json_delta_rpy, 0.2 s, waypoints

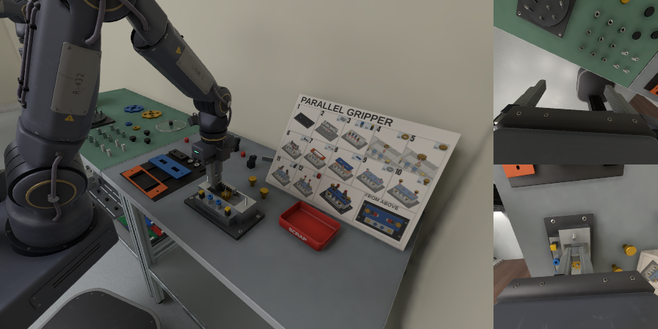R 341 -394 84, 0 1 -100, 94 -34 0, 13. L 434 296 230, 0 0 -100, 0 -100 0, 110. Base. Camera -172 -666 494, 80 28 -53, 35 -94 4

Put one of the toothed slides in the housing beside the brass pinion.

{"right": {"position": {"x": -0.1, "y": -0.4, "z": -4.8}, "grip": 0.00}, "left": {"position": {"x": 0.2, "y": 0.2, "z": -0.2}}, "base": {"forward": 0.2, "left": 0.1, "turn_left": 0.0}}
